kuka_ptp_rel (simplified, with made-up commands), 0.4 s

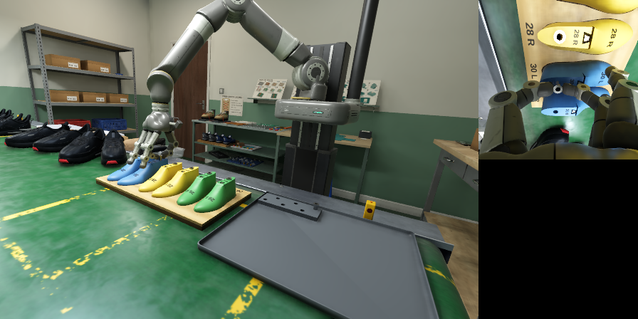R joints 48 50 10 95 -20 39 -48, 517 -370 85, 5 0 -100, 99 9 5, 13, tips 0 -20 158, 30 94 176, 0 16 160, -30 102 174. Torso joints 853. Base. Camera 1006 359 317, -78 -57 -26, -60 80 7

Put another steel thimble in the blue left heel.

PTP_REL {A1 -0.02, A2 0.10, A3 -0.02, A4 -0.05, A5 0.00, A6 -0.05, A7 0.03}
GRIP(25.0)
SET_thumb({thumb_x 0.0, thumb_y -7.0, thumb_z 0.3})
SET_index({index_x 0.0, index_y 8.9, index_z -3.9})
SET_middle({middle_x 0.0, middle_y 9.6, middle_z -0.5})
SET_ring({ring_x 0.0, ring_y 5.0, ring_z -4.1})
